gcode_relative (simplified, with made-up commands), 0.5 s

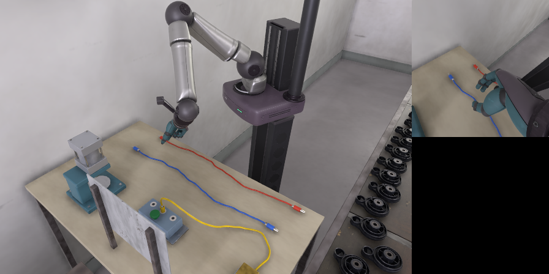R 464 20 132, 53 -15 -84, -58 -78 -23, 30, tips 15 24 124, 24 69 126, 6 69 125, -10 40 66, -21 39 60. Base. Camera 736 955 861, -35 -72 -60, -90 45 -1

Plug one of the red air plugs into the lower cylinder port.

G91 G1 X-19.5 Y-79.2 Z-26.5 A5.6 B14.3 C-11.8 S30.4
